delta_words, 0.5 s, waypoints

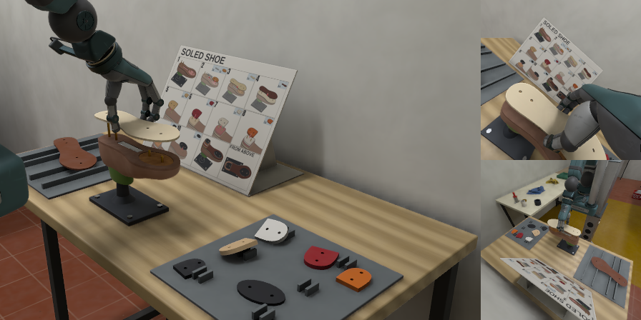R -208 330 1016, -5 100 4, 73 1 68, 50, tips 15 12 124, 22 76 125, 4 79 125. Base. Camera 1306, 0 37 93, 100 0 0

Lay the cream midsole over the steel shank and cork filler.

R down 7 tipaway 0 close 15t501514499i500492499m500495500 B500500500
